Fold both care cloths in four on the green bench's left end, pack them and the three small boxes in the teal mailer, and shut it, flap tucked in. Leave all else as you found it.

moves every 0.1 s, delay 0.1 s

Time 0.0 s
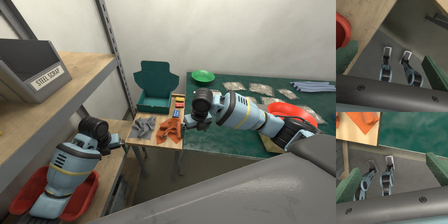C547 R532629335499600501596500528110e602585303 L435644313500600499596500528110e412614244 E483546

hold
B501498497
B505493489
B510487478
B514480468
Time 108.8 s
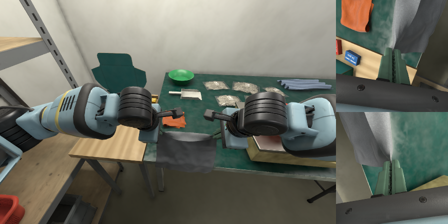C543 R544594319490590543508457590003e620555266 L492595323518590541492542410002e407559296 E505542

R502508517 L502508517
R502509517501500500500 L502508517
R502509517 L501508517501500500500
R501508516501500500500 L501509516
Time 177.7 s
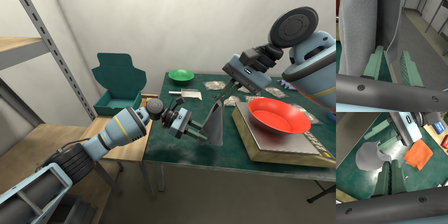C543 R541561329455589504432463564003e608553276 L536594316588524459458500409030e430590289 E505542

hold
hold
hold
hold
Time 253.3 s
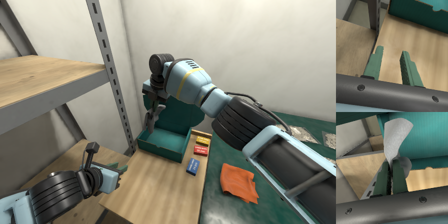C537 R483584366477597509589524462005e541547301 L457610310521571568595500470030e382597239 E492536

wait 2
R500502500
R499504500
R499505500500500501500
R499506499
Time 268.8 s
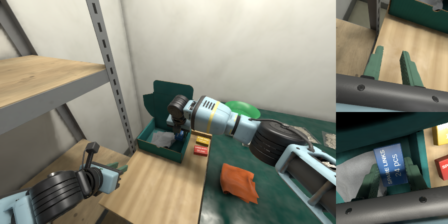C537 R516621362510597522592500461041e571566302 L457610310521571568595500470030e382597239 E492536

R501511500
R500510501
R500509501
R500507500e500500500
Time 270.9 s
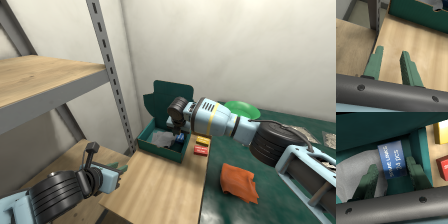C537 R516620361510597522592500461049e572565302 L457610310521571568595500470030e382597239 E492536

R497473494
R498484496e502490501
hold
hold
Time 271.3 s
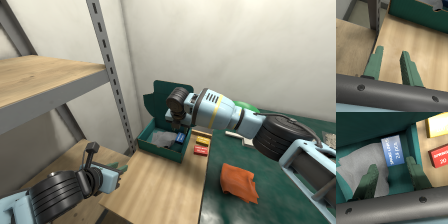C537 R515611359510597522592500461049e573561303 L457610310521571568595500470030e382597239 E492536

hold
R501499499500498500500
R501498497499496500500
R502497495499494500500
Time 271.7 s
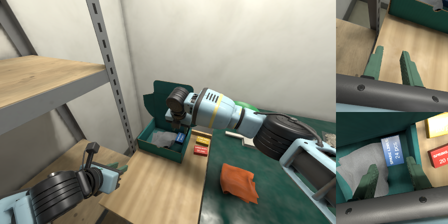C537 R515611358510597522593499463049e574561303 L457610310521571568595500470030e382597239 E492536

R503496494498493500500
R504495493498491500500
R504495491498488500500
R505495490497486500500
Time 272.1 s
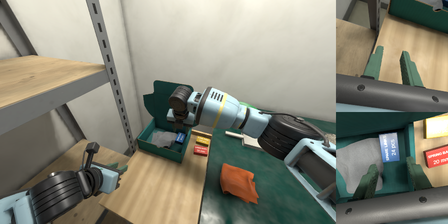C537 R517609356507598521597499475049e578560302 L457610310521571568595500470030e382597239 E492536

R506494489496485499500
R506494489496484499500
R506494490496483500503
R508495491496483500500
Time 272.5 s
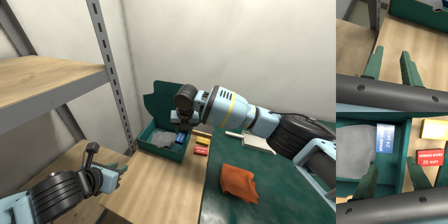C537 R519607351504598518600497495049e582560302 L457610310521571568595500470030e382597239 E492536

R509497492496483499500e511495498
R509499494496483499500e510495498
R509499495497483499500
R510500496497483499500
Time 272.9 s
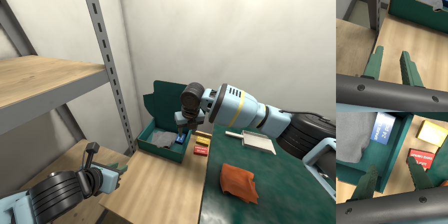C537 R522605348500599512597497522052e587558300 L457610310521571568595500470030e382597239 E492536

R511500496498483499500
R512501496498484499500
R512501495497483499500
R512501496497483499500
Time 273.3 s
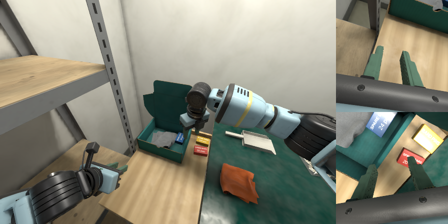C537 R528605346499600508587496550052e593558299 L457610310521571568595500470030e382597239 E492536

R511501496498483500500
R511501496498483500500
R511501496498483499500
R511502497498483499500e508497497
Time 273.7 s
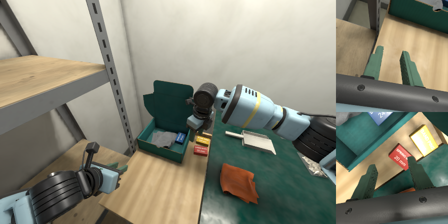C537 R532606344498600505573498569052e596558297 L457610310521571568595500470030e382597239 E492536

R510502497498483499500e506497498
R508502498498483499500e505498498
R508503498498483499500
R507505499498485499500
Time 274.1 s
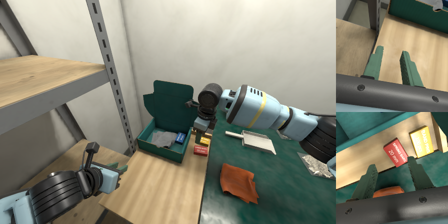C537 R537607343499600502549499587052e600557296 L457610310521571568595500470030e382597239 E492536

R505509499499486499500
R503515500500488500500
R503520500500491500500
R503521501500493500500
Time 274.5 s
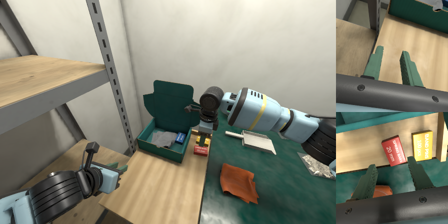C537 R539612342500600500531500595052e601560295 L457610310521571568595500470030e382597239 E492536

R502519501500494500500
R501514500500496500500
R501510500500497500500
R501505501
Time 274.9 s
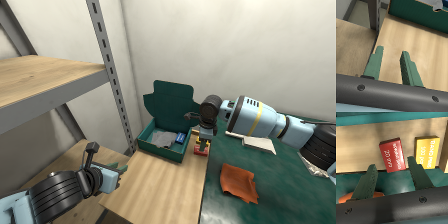C537 R540619343500600500523500597052e601563294 L457610310521571568595500470030e382597239 E492536

hold
R499500500
hold
hold
hold
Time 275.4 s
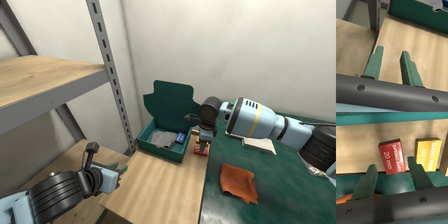C537 R540620343500600500522500598052e600563295 L457610310521571568595500470030e382597239 E492536

R501505500
R501510500500501500500
R502513501
R501513501
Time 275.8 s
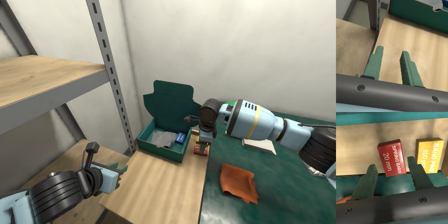C537 R540623343500600500523500597052e600564294 L457610310521571568595500470030e382597239 E492536

R500511501
R500510500
R500510500e499501500
R500509500
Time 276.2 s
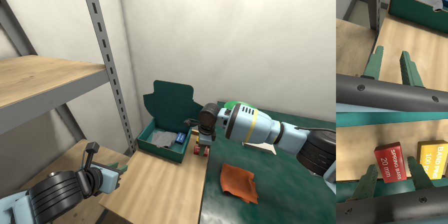C537 R541628343500600500523500597052e600567294 L457610310521571568595500470030e382597239 E492536

hold
R500502500
hold
hold
R500500500500500500497
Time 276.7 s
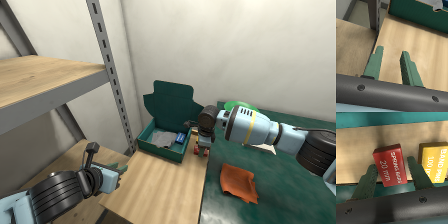C537 R540630343500600500523500597052e600567294 L457610310521571568595500470030e382597239 E492536

hold
R500500500500500500497
hold
R500500500500500500497
